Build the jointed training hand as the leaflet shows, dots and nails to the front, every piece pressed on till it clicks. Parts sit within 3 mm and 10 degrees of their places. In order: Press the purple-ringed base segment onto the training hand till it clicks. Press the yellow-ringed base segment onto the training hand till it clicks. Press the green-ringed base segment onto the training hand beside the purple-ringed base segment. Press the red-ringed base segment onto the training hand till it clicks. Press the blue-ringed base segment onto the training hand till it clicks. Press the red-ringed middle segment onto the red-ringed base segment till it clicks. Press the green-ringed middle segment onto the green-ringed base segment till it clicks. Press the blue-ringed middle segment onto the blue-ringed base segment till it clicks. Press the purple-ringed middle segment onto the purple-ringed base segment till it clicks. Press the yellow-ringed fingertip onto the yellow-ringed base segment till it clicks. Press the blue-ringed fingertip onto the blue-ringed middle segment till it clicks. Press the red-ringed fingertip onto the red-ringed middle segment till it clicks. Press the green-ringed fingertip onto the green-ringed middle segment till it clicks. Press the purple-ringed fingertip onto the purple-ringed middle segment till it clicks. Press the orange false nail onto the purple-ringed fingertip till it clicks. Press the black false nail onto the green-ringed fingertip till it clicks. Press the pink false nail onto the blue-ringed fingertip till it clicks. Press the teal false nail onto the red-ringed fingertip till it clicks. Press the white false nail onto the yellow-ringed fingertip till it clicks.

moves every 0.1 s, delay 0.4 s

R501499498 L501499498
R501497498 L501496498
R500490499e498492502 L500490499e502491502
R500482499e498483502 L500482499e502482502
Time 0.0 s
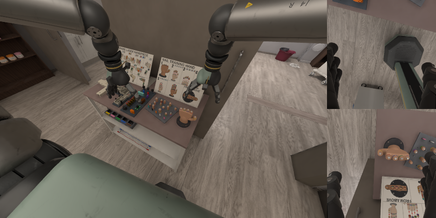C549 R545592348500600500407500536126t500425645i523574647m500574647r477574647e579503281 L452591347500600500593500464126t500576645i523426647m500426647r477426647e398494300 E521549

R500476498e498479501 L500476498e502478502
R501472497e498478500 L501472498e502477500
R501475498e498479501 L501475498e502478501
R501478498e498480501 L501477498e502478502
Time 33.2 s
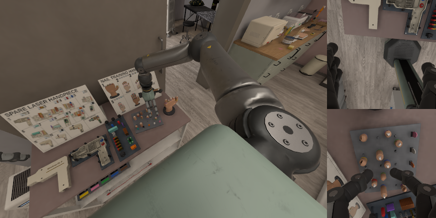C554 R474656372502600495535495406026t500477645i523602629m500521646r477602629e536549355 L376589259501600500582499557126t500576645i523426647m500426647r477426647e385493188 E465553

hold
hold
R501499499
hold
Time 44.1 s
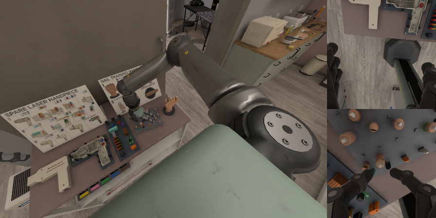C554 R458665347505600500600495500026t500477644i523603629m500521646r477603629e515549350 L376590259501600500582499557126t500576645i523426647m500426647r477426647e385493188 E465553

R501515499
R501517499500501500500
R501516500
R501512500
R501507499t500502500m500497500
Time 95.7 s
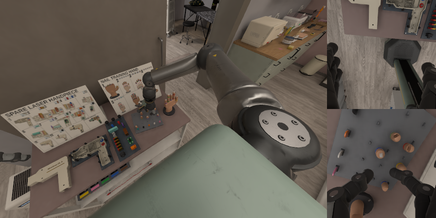C554 R471667365487599511423483562025t500478645i523599632m500520647r477601631e545558355 L376590259501600500582500557126t500576645i523426647m500426647r477426647e384494188 E465553

R501499500500501500500
hold
hold
hold
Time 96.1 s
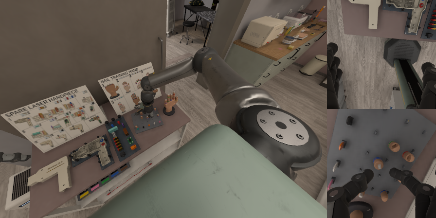C554 R468670364486598512424482562025t500478645i523600632m500520647r477601631e542560355 L376590259501600500582500557126t500576645i523426647m500426647r477426647e384494188 E465553

hold
hold
R501499500
hold
R501499500
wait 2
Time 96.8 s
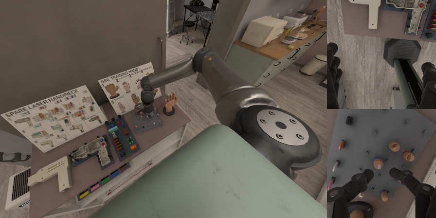C554 R468670364486598512424482563025t500478645i523600632m500520647r477601631e542560355 L376590259501600500582499557126t500576645i523426647m500426647r477426647e384494188 E465553

R501505499
R501512499
R501515499500499500500
R501515499
R501512499
R501508499t500502500i500503497m500498500r500502498
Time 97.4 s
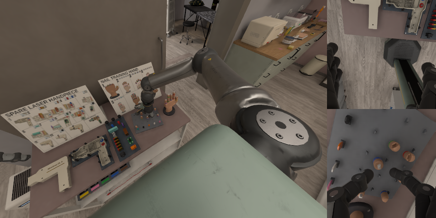C554 R468672364486598512424482563025t500478645i523600632m500520647r477601631e542561355 L376590259501600500582499557126t500576645i523426647m500426647r477426647e384494188 E465553

Rt500505500m500495500
R500500500t500505500m500495500
Rt500505500m500495500r500502498
R501500499t500503500m500494500
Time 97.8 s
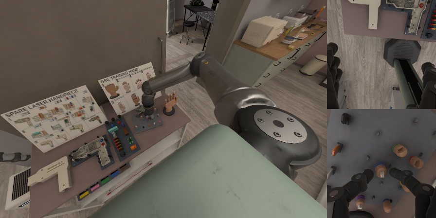C554 R469678364486598511424482562025t500478645i523600632m500520647r477601631e541565354 L376590259501600500582499557126t500576645i523426647m500426647r477426647e384494188 E465553

Rt500503499i500503497m500495498r500502498
Rt500506498i500501499m500490496r500499500
Rt500509496i500497502m500487494r500496503
R501498499i500495504r500494505e498498500
R501492499t500509497i500495504m500487495r500495504e499493501
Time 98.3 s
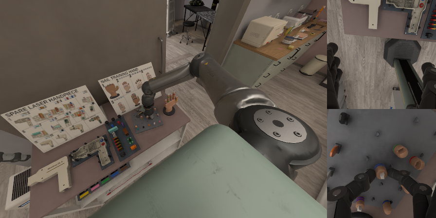C554 R468678364486598512424482562016t500482645i523599632m500516647r477600631e541565354 L376590259501600500582499557126t500576645i523426647m500426647r477426647e384494188 E465553

R501484500500499501500i500497502r500497502
R503472501500492500500i500498502r500497502
R506461502500482500500
R513459506500469500500i500498501r500497502e520471502
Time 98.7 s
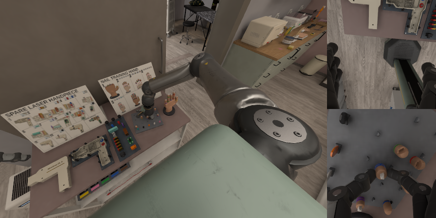C554 R469678364486598512424482562014t500483645i523594637m500515646r477593637e541565354 L376590259501600500582499557126t500576645i523426647m500426647r477426647e384494188 E465553

R520459509500458500500e526468500
R523464511500454500500e524473498
R524470512500454499500e517476497
R523475512499454499500e509478497
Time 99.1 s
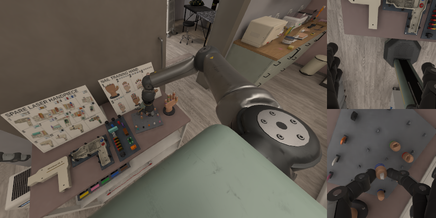C554 R470667364484598510416482551014t500483645i523590639m500515646r477590639e545558355 L376590259501600500582499557126t500576645i523426647m500426647r477426647e384494188 E465553

R523476512499454499500
R523477512500454500500e503487498
R522478511500454500500e500490499
R522478511500454500500e496493500
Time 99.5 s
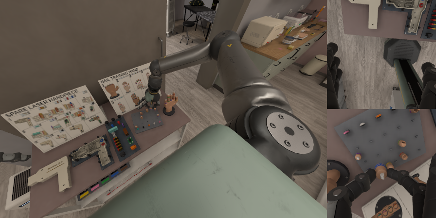C554 R478651369482598499402482489014t500483645i523584643m500515646r477587641e556545354 L376590259501600500582500557126t500576645i523426647m500426647r477426647e384494188 E465553

R522478511500454499500
R524477511500453499500
R524476512501454499500
R525475512501455500500
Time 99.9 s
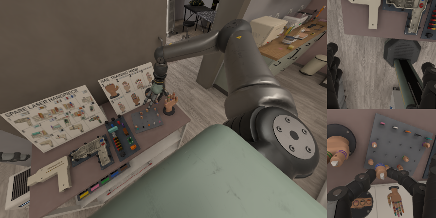C554 R488641374487598487433482428014t500483645i523584643m500515646r477587641e559538353 L376590259501600500582500557126t500576645i523426647m500426647r477426647e384494188 E465553

R528474513500456500500
R529479513500462499500
R527488512500470499500e496486496
R518499508500481499500e496493498
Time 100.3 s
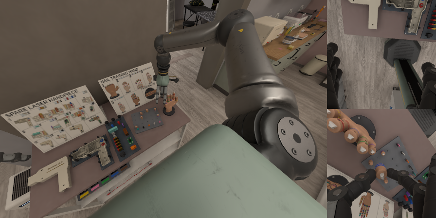C554 R499632379499598482495482402014t500483645i523584643m500515646r477587641e556532352 L376590259501600500582500557126t500576645i523426647m500426647r477426647e384494188 E465553

R508506503500491500500e496499500
R503506500e496502501
R501502499501499500500e497502501
hold
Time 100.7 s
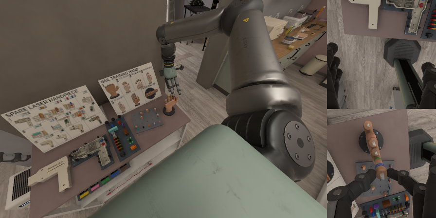C554 R511624385509598484549482415014t500483645i523584643m500515646r477587641e556524350 L376590259501600500582500557126t500576645i523426647m500426647r477426647e384494188 E465553

hold
R500499499
hold
hold
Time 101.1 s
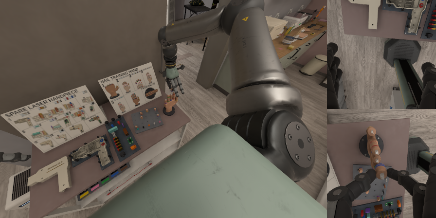C554 R513626386510598485556482419014t500483645i523584643m500515646r477587641e556523350 L376590259501600500582500557126t500576645i523426647m500426647r477426647e384494188 E465553

R500499499
hold
hold
R500505498501500501500
R500511498e505511503
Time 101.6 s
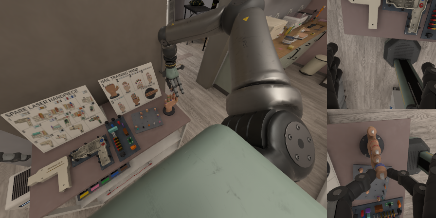C554 R513626387510598486556482419014t500483645i523584643m500515646r477587641e556523350 L376590259501600500582500557126t500576645i523426647m500426647r477426647e384494188 E465553

R502513498502500501500e507516504
R502513499502500502500
R501512499
R500509499
R500507499
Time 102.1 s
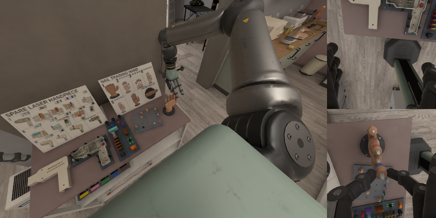C554 R513628386509599486556484419014t500483645i523584643m500515646r477587641e557526351 L376590259501600500582499557126t500576645i523426647m500426647r477426647e384494188 E465553

R500504499
hold
R501500499
hold
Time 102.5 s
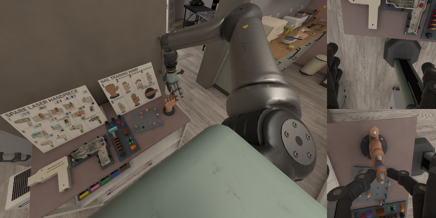C554 R513634386508599488556486418014t500483645i523584643m500515646r477587641e559530351 L376590259501600500582500557126t500576645i523426647m500426647r477426647e384494188 E465553

hold
hold
hold
hold
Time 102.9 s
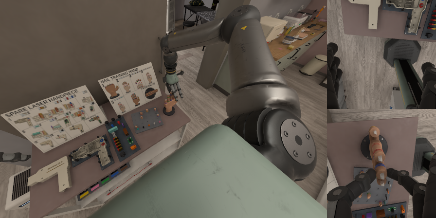C554 R513635386508599488556486418014t500483645i523584643m500515646r477587641e559530351 L376590259501600500582500557126t500576645i523426647m500426647r477426647e384494188 E465553

R501498498
hold
hold
hold
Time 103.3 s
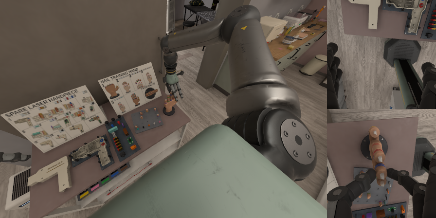C554 R513635386508599488556486418014t500483645i523584643m500515646r477587641e559531351 L376590259501600500582500557126t500576645i523426647m500426647r477426647e384494188 E465553

R500501499t500515494i500506496m500479491r500501499
R500504499t500522489m500469484
R501506499t500522489m500469483r500500499
R501507499i500504497m500468483r500497501
R502507499i500503498r500495503
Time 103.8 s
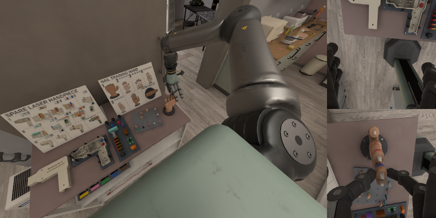C554 R513635386508599488556486418014t500483645i523584643m500515646r477587641e559530351 L376590259501600500582500557126t500576645i523426647m500426647r477426647e384494188 E465553

R502508499r500493504
hold
R502508499
hold
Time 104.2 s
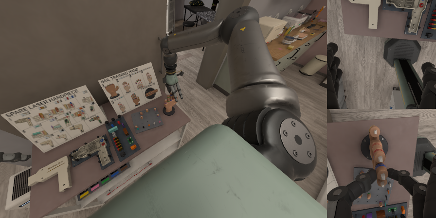C553 R513636387507599488556486418012t500485644i523585642m500515646r477586641e559531352 L376590259501600500582499557126t500576645i523426647m500426647r477426647e384494188 E465553

hold
R502501499t500515494i500502499m500474489
R503502499t500505498i500501500m500491497e501505501
Rt500500499m500500501e503507501
R502501498m500501500
